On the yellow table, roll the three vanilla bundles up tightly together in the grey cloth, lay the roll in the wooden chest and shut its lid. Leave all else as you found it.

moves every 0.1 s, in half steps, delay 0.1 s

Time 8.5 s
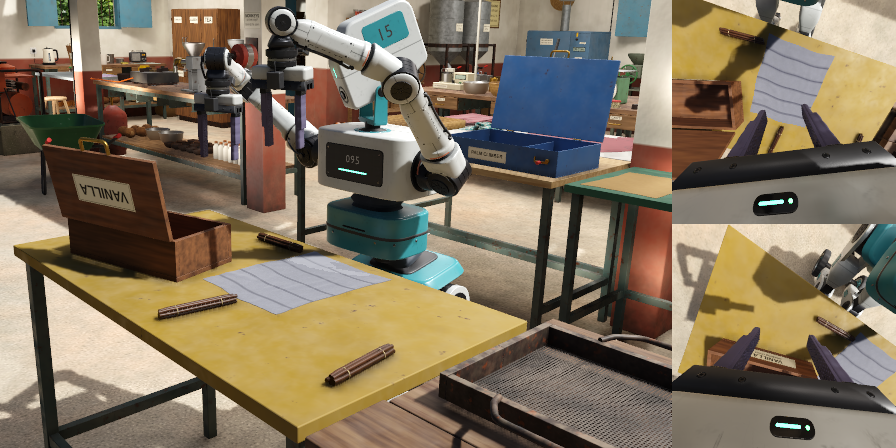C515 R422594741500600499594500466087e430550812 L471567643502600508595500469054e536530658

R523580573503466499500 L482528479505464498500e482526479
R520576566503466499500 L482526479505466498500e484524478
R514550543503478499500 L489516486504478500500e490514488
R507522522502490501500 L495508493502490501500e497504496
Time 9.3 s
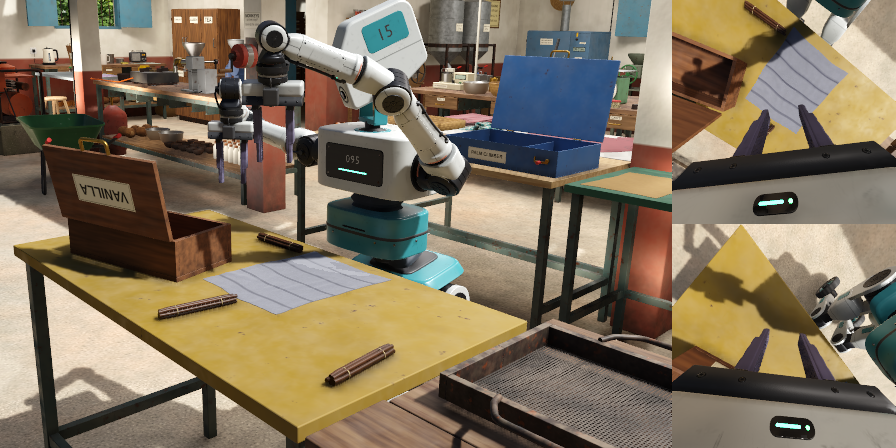C515 R426612756500600500600500492054e426578824 L467573638501599512600500496054e532535654

R504510509500496500500e505510507 L499504497502496501500
R503510508500496500500e505510507 L499504497500496500500
R502510510502496501500e503510506 L497504496500496500500
R502510510500496500500e505508507 L496504498500494500500
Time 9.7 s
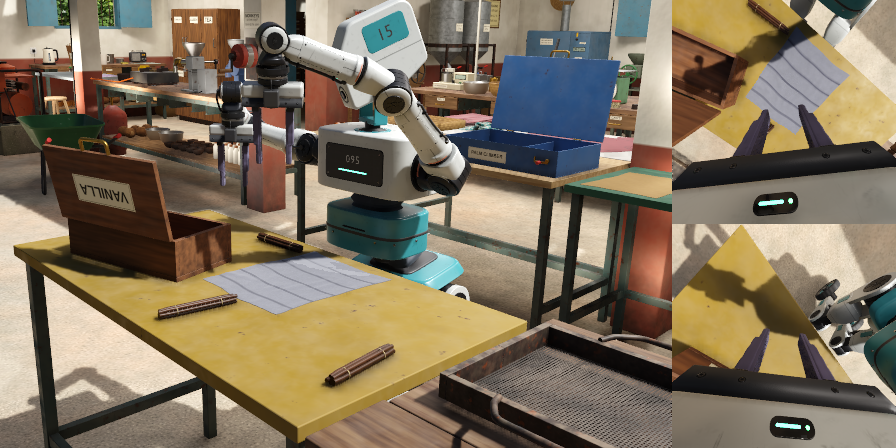C515 R427614758500600500600500495054e427581825 L467574637500599513600500499054e532536653

R504510509500496500500e506510510 L497504496
R505512507500494500500 L497504496503496499500
R503512508501494498500 L497504496503494499500
R502510510501494498500e532466526
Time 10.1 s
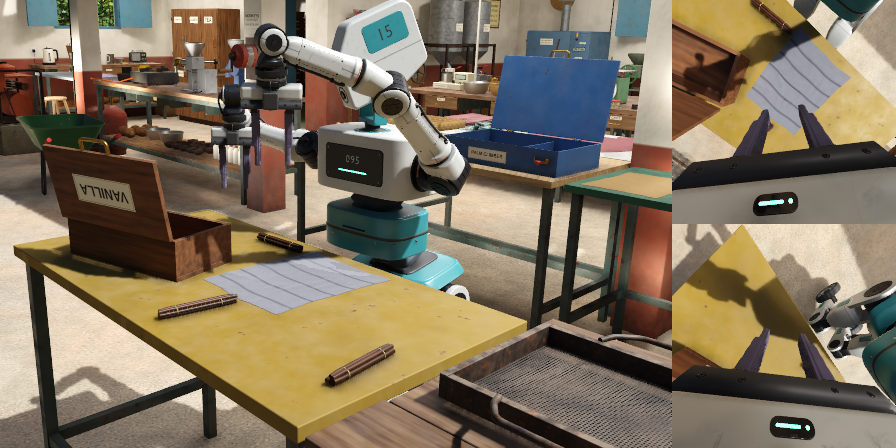C515 R428617760500600500600500500054e431580828 L466575636500599514600500503054e531537653

R503510511500496500500e538458526 L498502499500496500500
R514518503499490502500e537460524 L495508493502488501500
R529532488499476502500e518474509 L488518485504474502500e498516481
R537534476500470500500e484504487 L485522481504472500500e498520483
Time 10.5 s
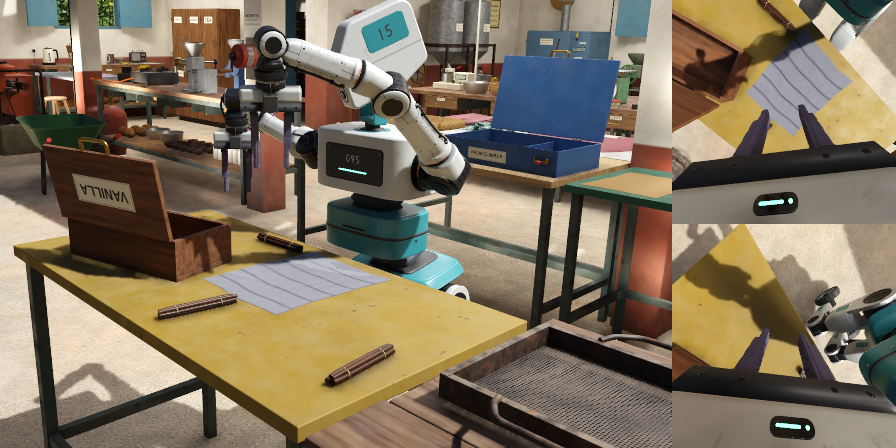C515 R432622760499600500599500512054e437572833 L465577634497599516599500516054e531538651

R529520470501478498500e460526473 L489518487504478500500e497510487
R519510472498486499500e478494477 L492510494502486501500
R520506470498490499500e501448485 L495508493502488501500
R521504468500488500500e507428481 L495508493502488501500
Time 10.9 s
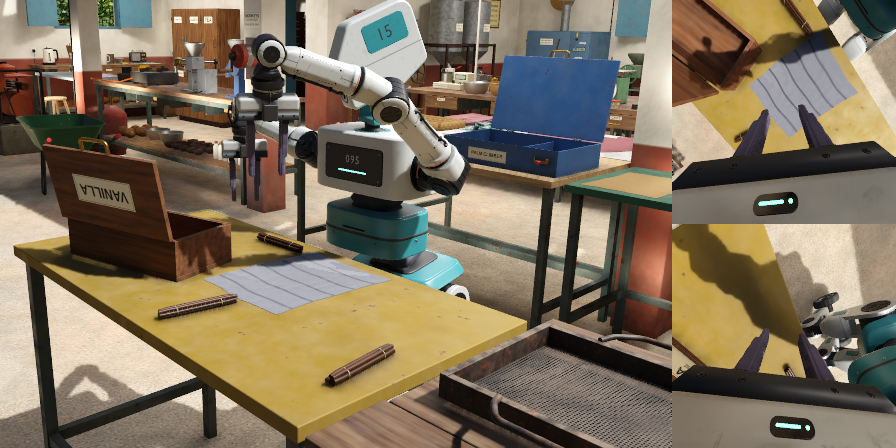C515 R437624754500600500597500523054e433569828 L463580633495598517596500527054e531540649

R521506468500488500500e507432477 L493510492502488501500
R527508456498484499500e512412459 L490514488504482502500
R542512432498474499500e508388423 L488520485505472503500
R554518413500466500500e494398391 L484526478505466503500e509514478
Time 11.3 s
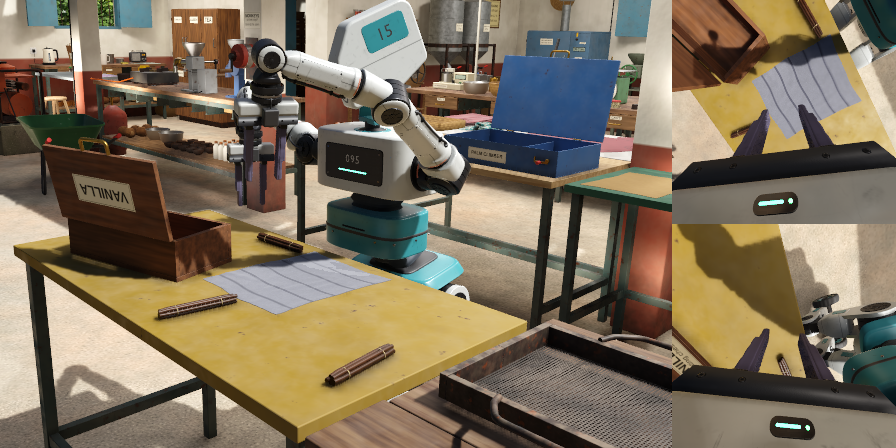C515 R445627741499600501592501540054e435548817 L461584630491598519590500544054e531541647

R559520407498462499500e487420376 L481528476505464503500
R559520407496462498500e484448375 L480526478505464503500
R560518410497464496500e473480373 L483526480504464505500
R556516414499466497500e468504380 L482528477504464505500
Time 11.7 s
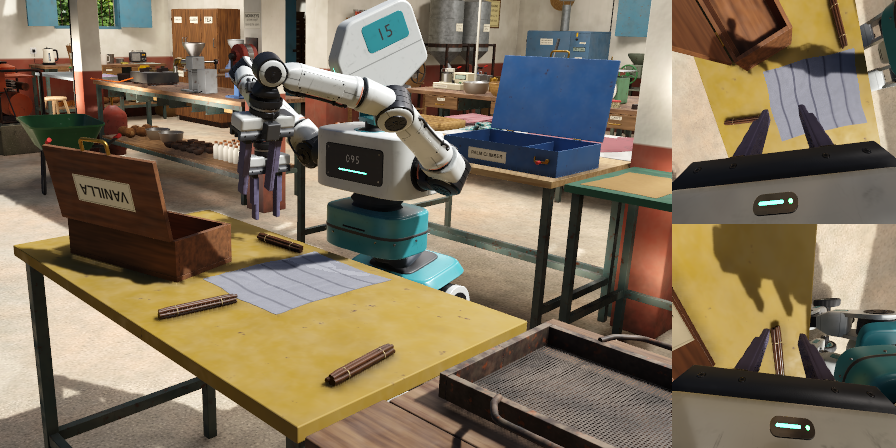C515 R456631724499600501579500561054e431535787 L457589626484597520577500564054e533544643

R548514421498470499500e470518392 L482526477506462505500e522510475
R534510443496480498500e480520426 L482526479503462506500e523510473
R516504474496492498500e490512472 L482526479503464506500e523504482
R501500494 L481526481503464506500e519504485
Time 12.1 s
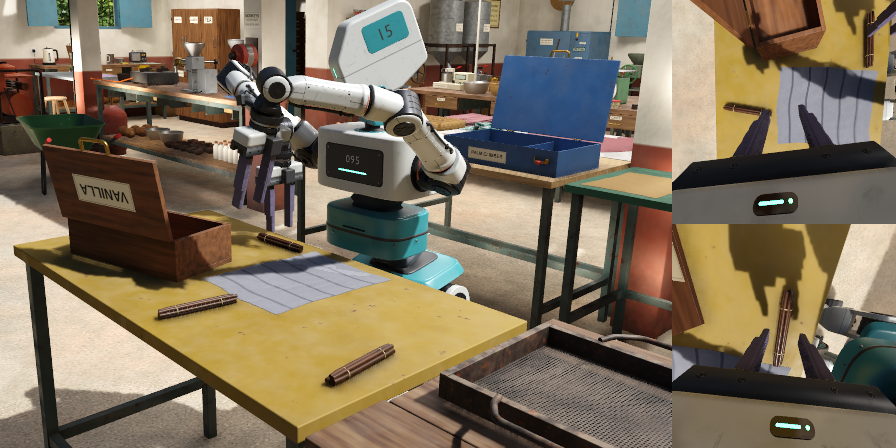C515 R464633712500600501568500573054e427538770 L452596620474595517553500585054e538545638

L482526479503464506500e519508481
L482526477503464506500e517506484
L482526477501464507500e517502489
R499500502 L482526479501464507500e515498492
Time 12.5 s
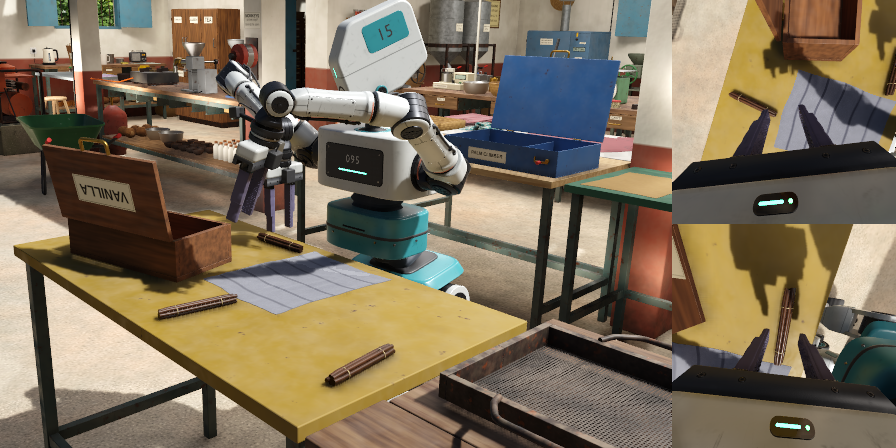C515 R464633711500600500568500573054e427538771 L449601616467594511531500595054e541547635

L482526479501464507500e512504490
L482526477501464507500e510506489
L482526477501462507500e509506491
L482526479499462506500e504506493
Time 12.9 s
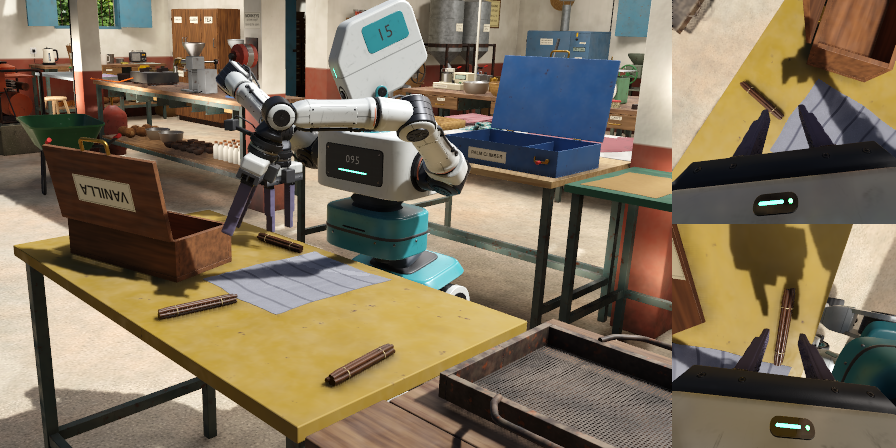C515 R464633712500600500568500573054e427538771 L445607611460592501503500600054e543547633

L482526479499464506500e500506496
L482526477499464506500e496504498
L482528479499464506500e493506501
L482528479498464508500e491508500
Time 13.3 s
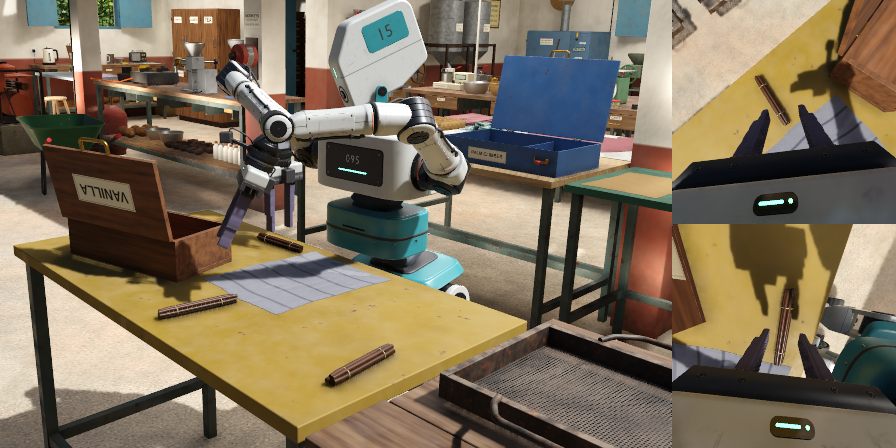C515 R464633712500600500568500573054e427538771 L440613606457589488472500596054e542549633

L482528479496464507500e487510500
L482530477497462505500e480512503
L483540480497462505500e476516503
L486556484497470505500e479526496
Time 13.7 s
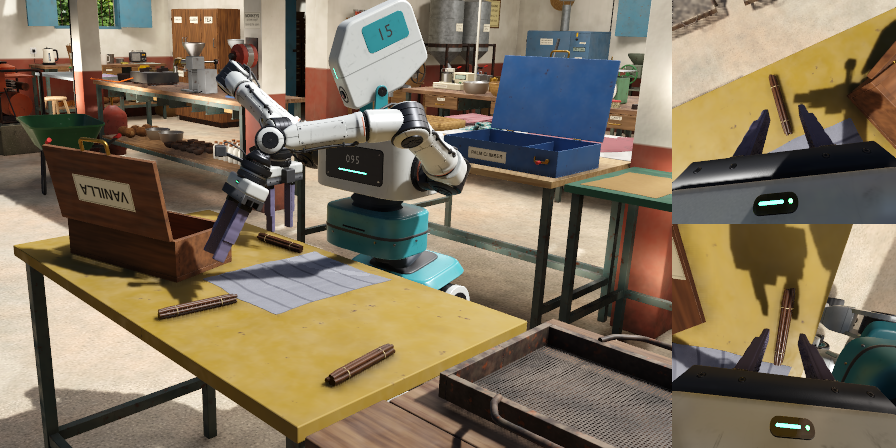C515 R464633712500600500568500573054e427538771 L437620602458587475449500586054e538552633

L491572491498484504500e486536488
L497560496
L501528498
hold
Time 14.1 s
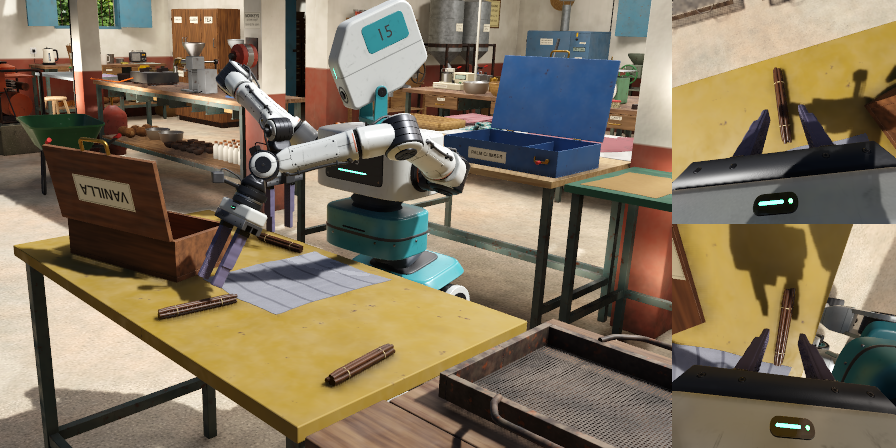C515 R464633712500600500568500573054e427538771 L436631601459587472443500582054e536557631

hold
L500500500
R500512500 L494512495
R501532498e483522480 L483532485
R500548496500502500500e473536470 L477550479
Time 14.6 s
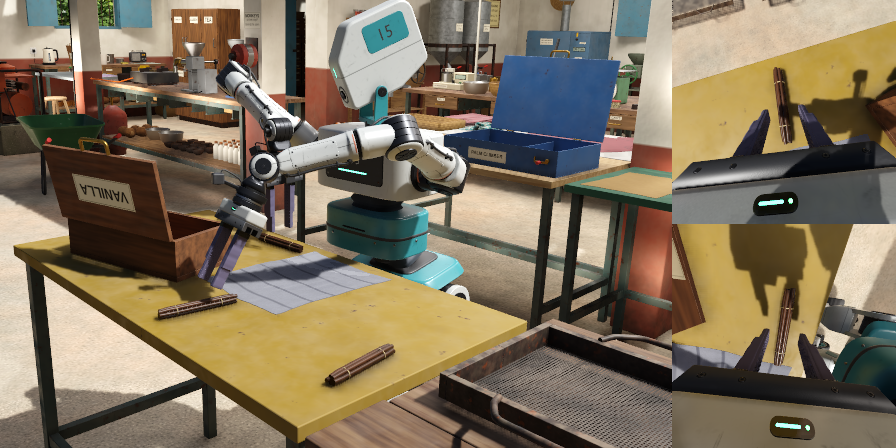C515 R464635712500600500569500573054e425540769 L435633600459586472443500582054e534560631

R500552496e473542470 L473554479500498500500
R502542496500502500487e479534476 L477542484500498500487
R501530498 L485528490
R500516500 L492516494
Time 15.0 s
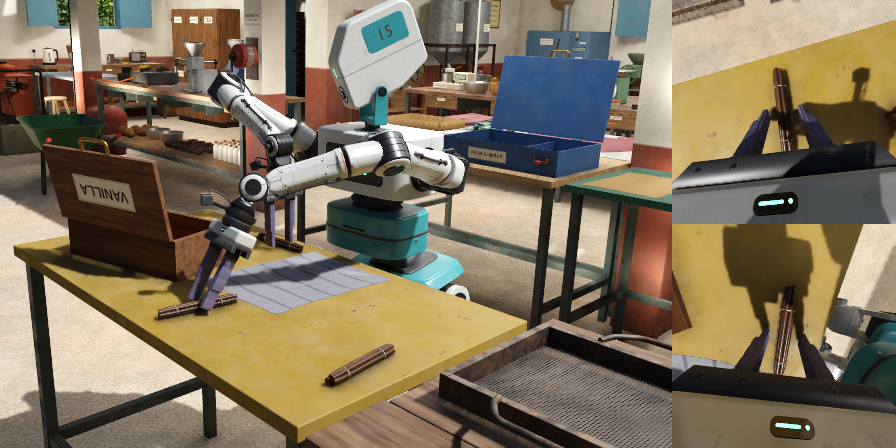C515 R464645711500600500570500572044e421547763 L430644595459587472442500582054e528568632

hold
R502506501
R502506501500500500481 L498506499500500500481
hold
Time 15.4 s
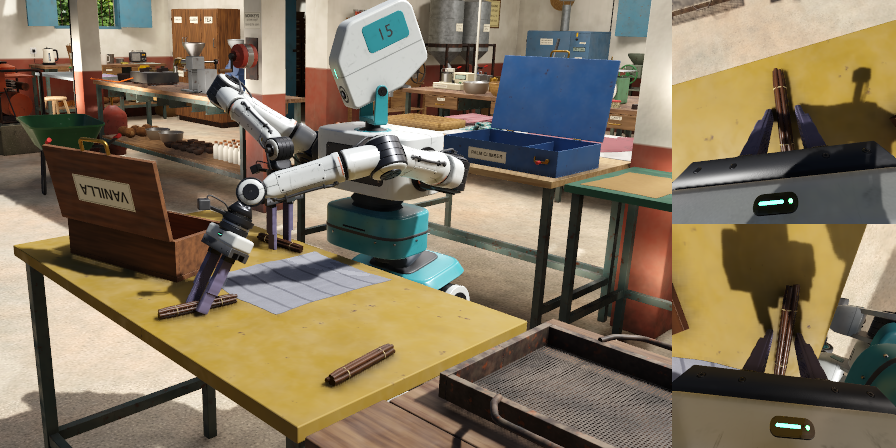C515 R464645711500600500570500572031e421547763 L429644595459587471442500582031e528569632

hold
hold
R498506499500500500496 L501506498500500500496
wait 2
R491478504501500498504 L504472502500498500504
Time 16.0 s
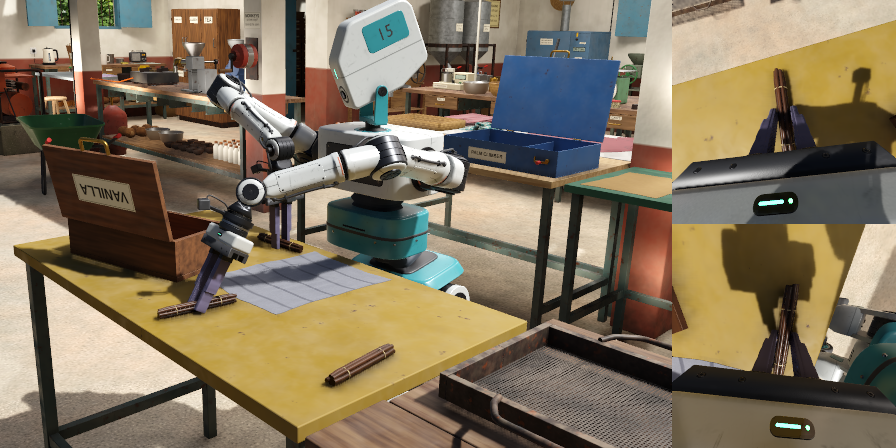C515 R465645711500600500570500572025e421547763 L429644595459587471442500582025e528569632

R481454510501502498500 L508440506500492500500
R461452523504504497500 L517426520500480500500
R443466536506504497500 L528444533500468500500e511452513
R433476542507504495500 L532468534500462500500
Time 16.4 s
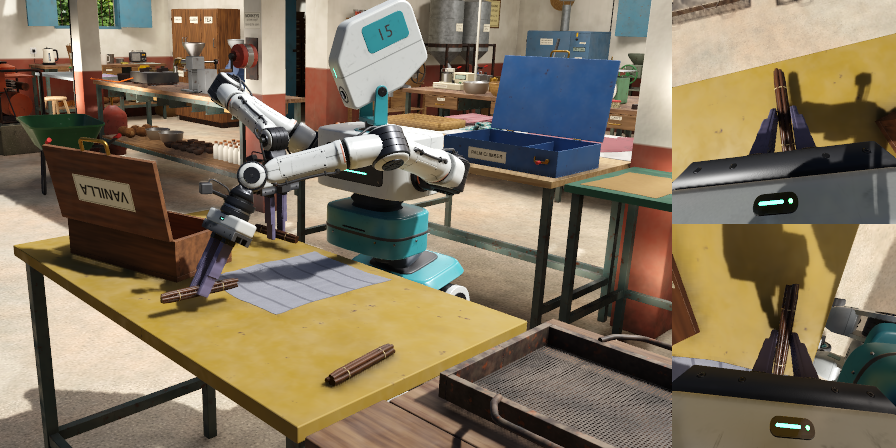C515 R458637714502600502571498570024e419548777 L432633598462586467434500575024e530559634

R432478544507506495500 L533482533500462500500
R432478544507506495500e491538570 L534492534501462498500e496480516
R432478544507506495500 L533500535501462498500e494490512
R433480542507504495500 L532502534500462500500
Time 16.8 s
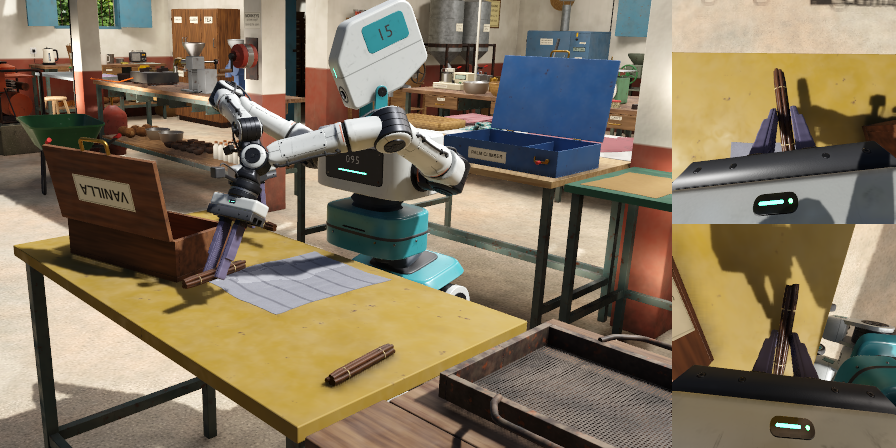C515 R444633724508600506573490567024e417556793 L439629606473587458415500553024e530554638

R433480542507504495500 L530500534500462500500
R431478543507506495500 L532500534501462498500
R431478543506506497500 L532502534501462498500
R436480546506506497500 L532500534500462500500
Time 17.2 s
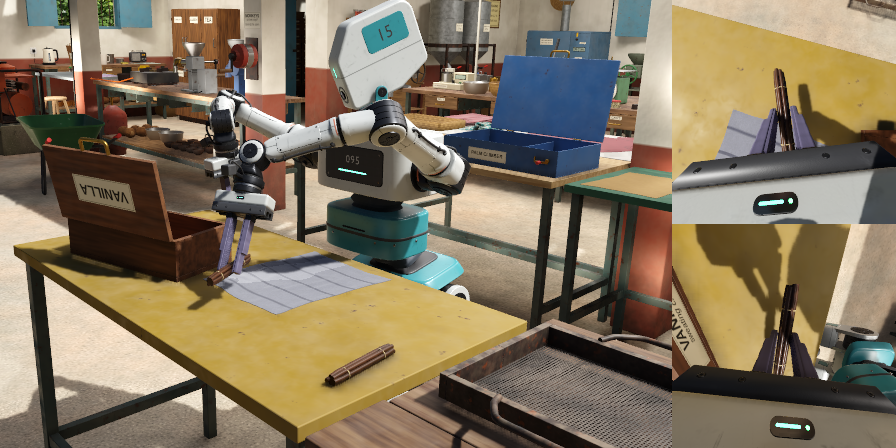C515 R427628734514599510576483563024e418562803 L447630614489587451403500523024e527550643

R442482551507506495500 L532498534500462500500
R458486564507506495500 L532500534500462500500
R477490576505506496500 L532500534500462500500
R494496580505508496500 L533500535500462500500
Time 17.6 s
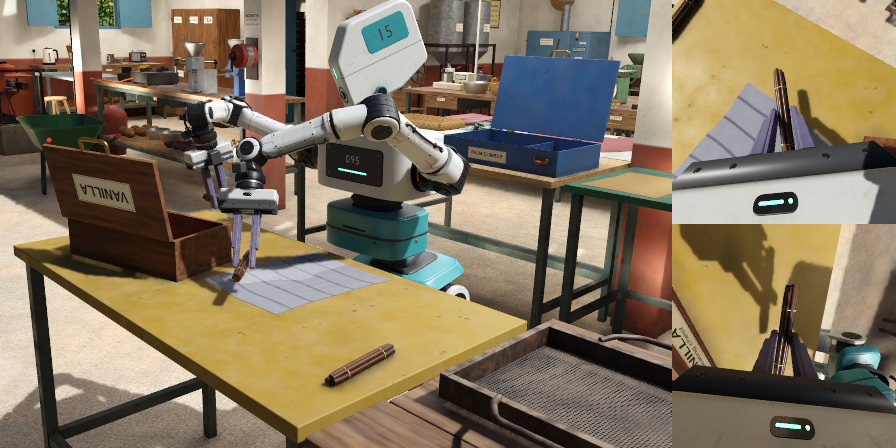C515 R418625746518597513577478559024e421570812 L453630621501586450400500498024e524548648

R504500579506508497500 L531498532501464498500
R505500559505506498500 L522500523501474498500
R502498535e513516523 L513502514500486500500
R501498523503502499500e512496515 L509500509500490500500
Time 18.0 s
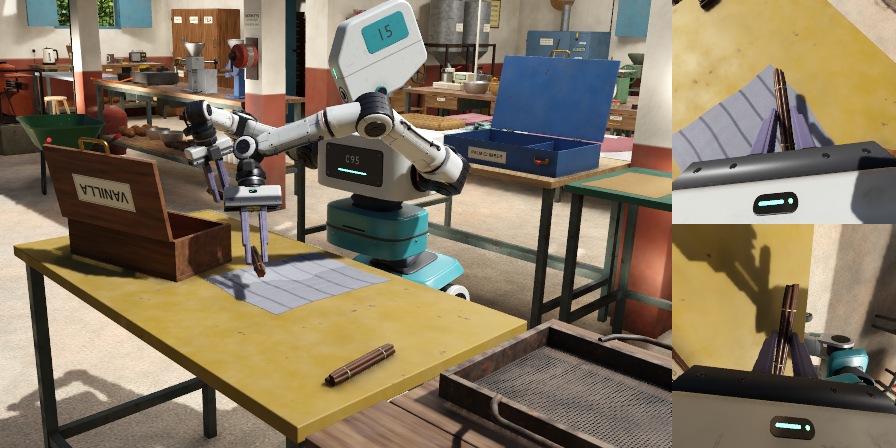C515 R419625761521597514580474555024e424580821 L459629627513586451403500475024e522548651

R502498522e514494516 L507500508502490501500
R502500522501502498500e514496516 L507500508500490500500
R502498522503502499500e514492516 L509500509500490500500
R502500522503502499500e516490517 L509500509500490500500
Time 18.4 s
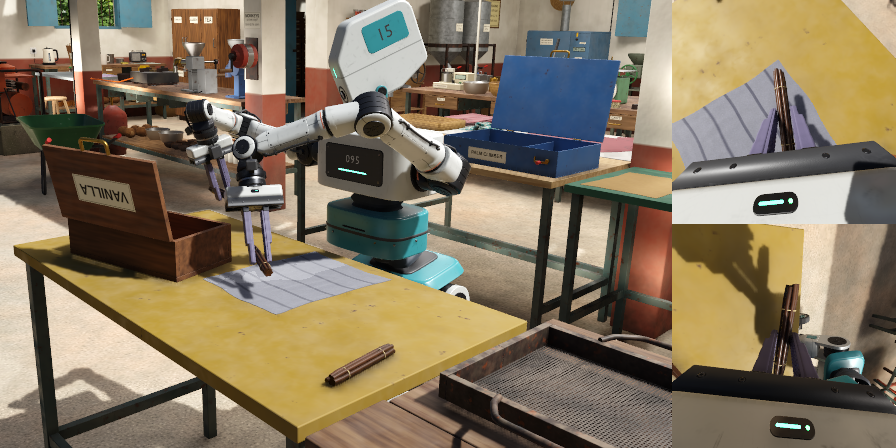C515 R419624765523596515580473553024e427579824 L461629629516586452405500468024e521548652

R504502527e526480525 L510500512500488500500
R504504536500502500500e541462535 L514500516500484500500e496506498
R507506542499504502500e557446538 L519498519500480500500e497512492
R510510537498504504500e561438534 L521500520500478500500
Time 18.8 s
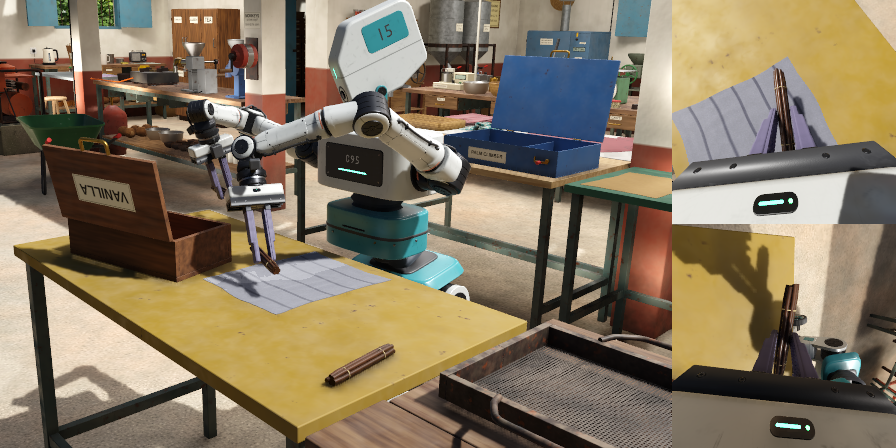C515 R420625772523596515581473552024e436571831 L463629632521587455409500458024e520549651

R512520508494500511500e551450524 L523502525500472500500
R513532475488496519500e533474515 L527510530501466498500
R514538455484492521500e518494509 L523540525501472498500
R516536447484492523500 L516566517500480500500
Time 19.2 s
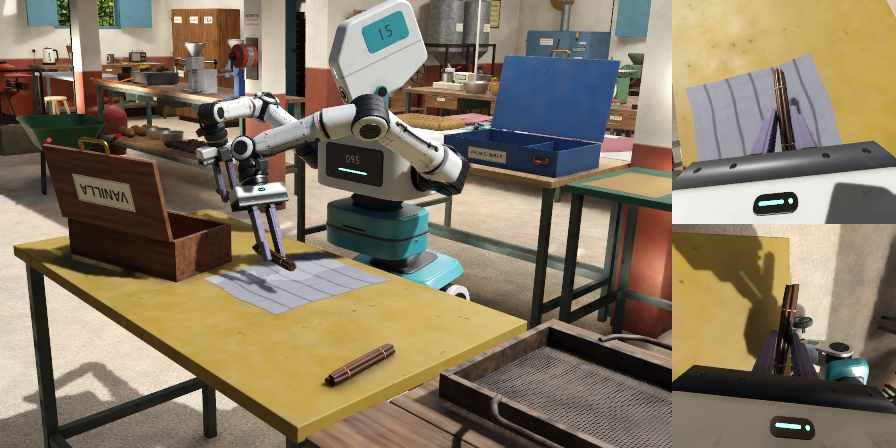C515 R422631771513599509583485554024e443564835 L469631637530587460421500439024e518551652

R520532436484492521500 L509564509
R525526430487494516500 L503546504500498500510
R523516438493496510500 L500524500
R521504450496498503500
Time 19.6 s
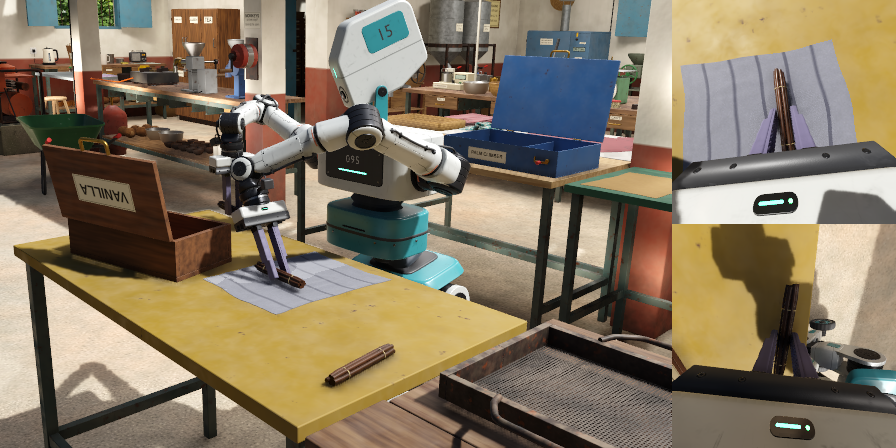C515 R427637757498600500580502559024e436571831 L470644639533586462425500434024e516556651

R520498456498498499500
R519500458e421648427
R522500453e425654396
R526498441e437596386
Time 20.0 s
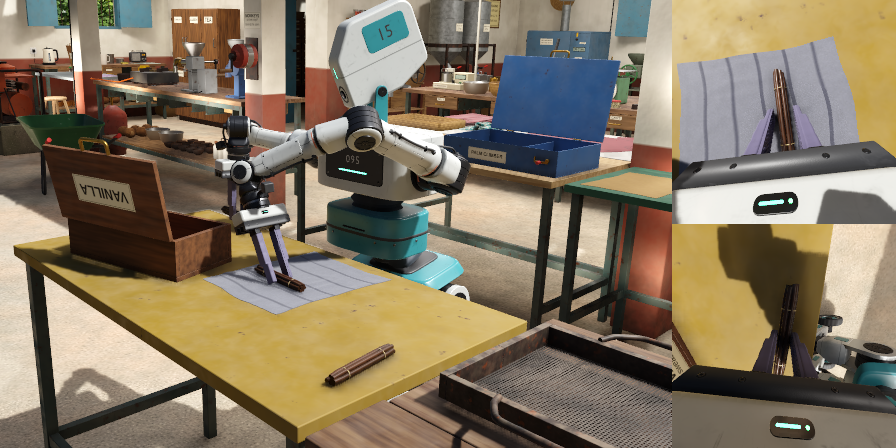C515 R432637746498600498580503560024e420598816 L470644639533586462425500434034e516556651

R530496434e450538393
R535496424501498498500e458504390
R542496411499496497500e464492382
R545494404e472482380 L501480498
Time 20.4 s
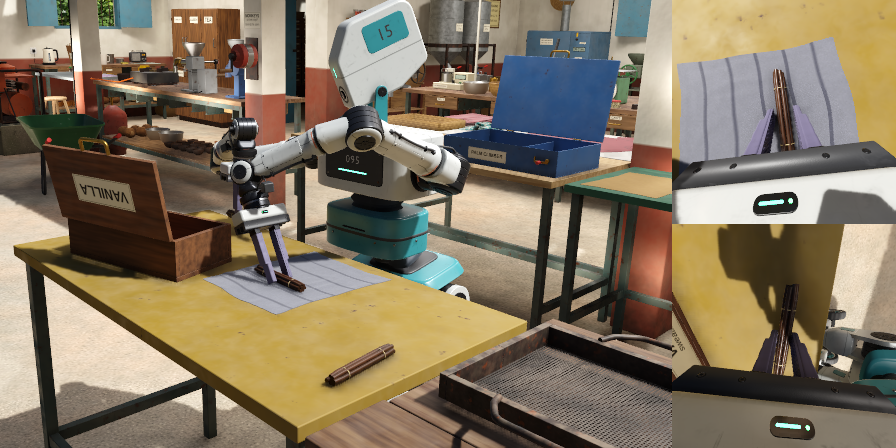C515 R440636730498600499579502561024e410602790 L470644639533586462425500434034e516556651

R548494403498498499500e482466387 L502448496500502500520
R547494405498498499500e492456394 L510432480500512500500
R545496404e501446402 L519434458500526500500
R546496402499498497500e509442405 L530452439500534500500
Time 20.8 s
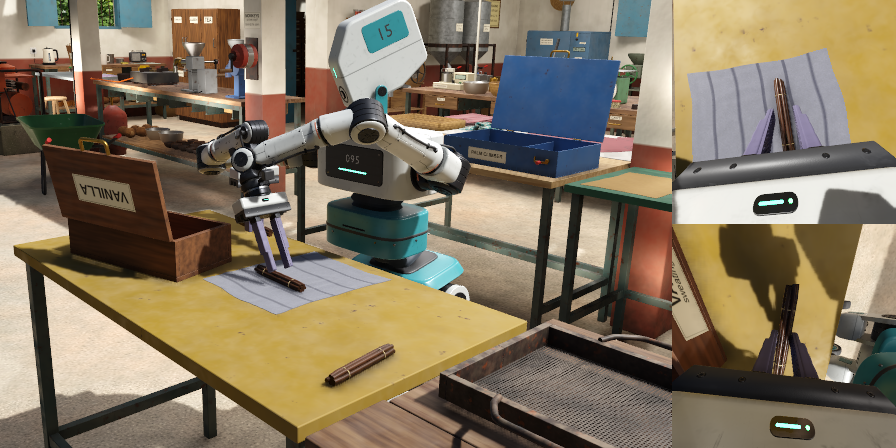C515 R450635709498600500578502562024e408593765 L473631634529586459419500442035e523548649

R546496402e516438412 L537472424500536500500
R546496402496498498500e525450414 L541490416500536500500
R546494402496496498500e534470409 L542496411500534500500e582498446
R546494402e541486408 L542500409501534498500e589518438
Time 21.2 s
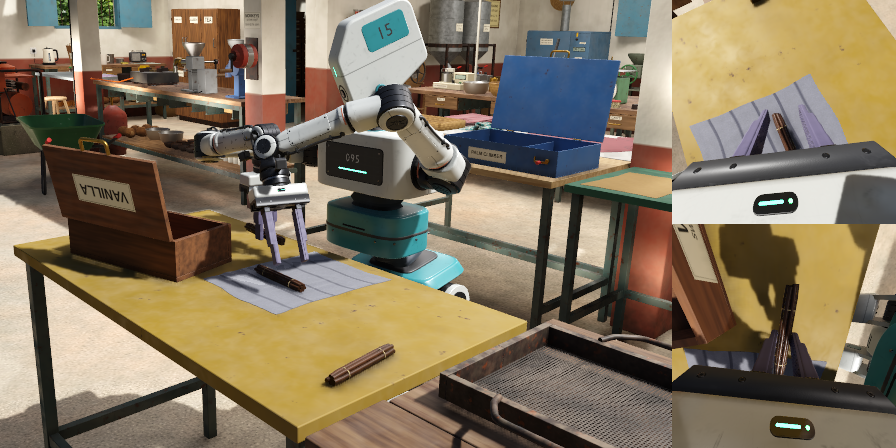C515 R460634687498600500577501564024e414582744 L481627616516587453406499466054e540543638

R547496400499498497500e548492412 L543500408501536498500e591520441
R547494400499498497500 L544500410500536500500e594528445
R546496402 L544500410499534502500e596534450
R546496402496496498500 L542502409500534500500e593538460
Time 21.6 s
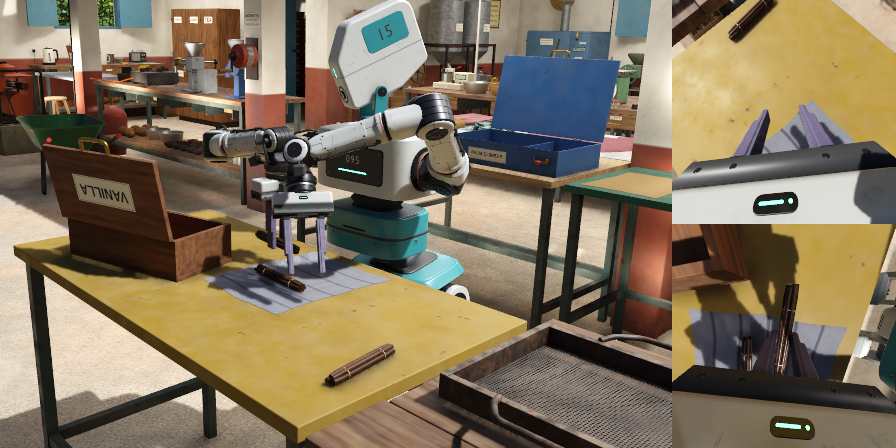C515 R469633666499600501577500564024e426580725 L491627596503587451400500493054e561549626

R546496402 L542500409498536499500e592546466
R539518416 L544498410498536499500e590546474
R529548440499498497500 L544500410500534500500e582538486
R516560465 L542500411500534500500
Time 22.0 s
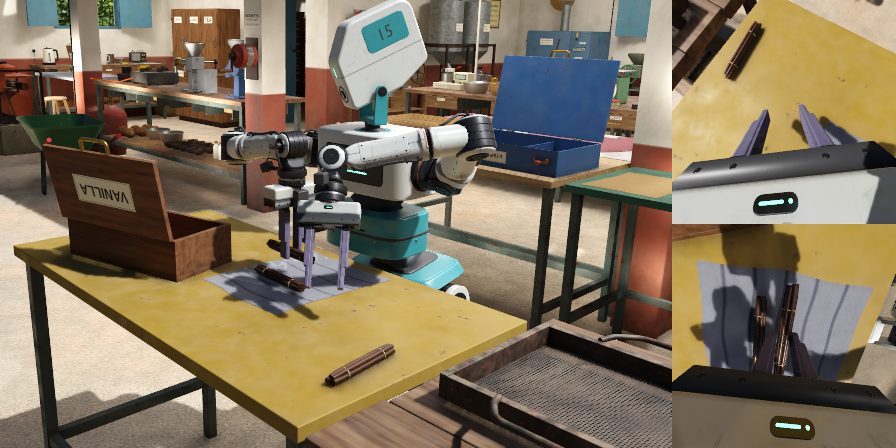C515 R477636650499600501576500565024e440581712 L499627579492587451401500516054e580558620

R506550488497500496510 L542500411498536499500
R502530496498500499500 L542498411497536501500
L542498411497534501500
L542502411500534500500
